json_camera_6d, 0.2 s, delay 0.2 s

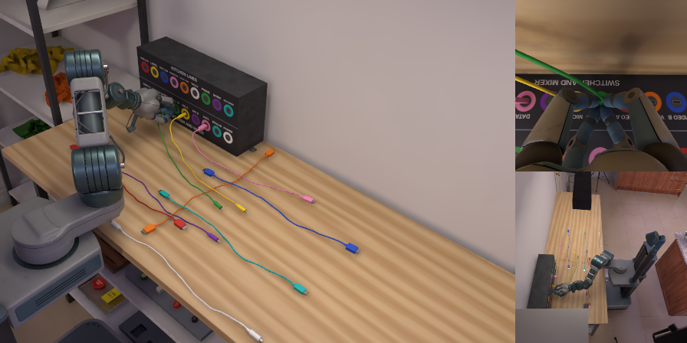R -316 -223 1805, 53 4 85, -26 -94 21, 4, tips 0 -16 155, 17 0 156, 0 7 157, -10 0 157. Base. Camera 1026, 5 -79 -62
{"arm": {"position": [-0.316, -0.223, 1.805], "rotation": [-0.807, 0.332, 0.489, -0.259, -0.942, 0.212], "gripper": 0.004, "thumb": [0.000, -0.016, 0.155], "index": [0.017, 0.000, 0.156], "middle": [0.000, 0.007, 0.157], "ring": [-0.010, 0.000, 0.157]}, "base": [0.000, 0.000, 0.000]}

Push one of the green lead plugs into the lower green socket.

{"arm": {"position": [-0.308, -0.228, 1.813], "rotation": [-0.788, 0.327, 0.522, -0.275, -0.945, 0.177], "gripper": 0.000, "thumb": [0.000, 0.003, 0.144], "index": [-0.013, 0.000, 0.136], "middle": [0.000, -0.026, 0.131], "ring": [0.024, 0.000, 0.131]}, "base": [0.000, 0.000, 0.000]}
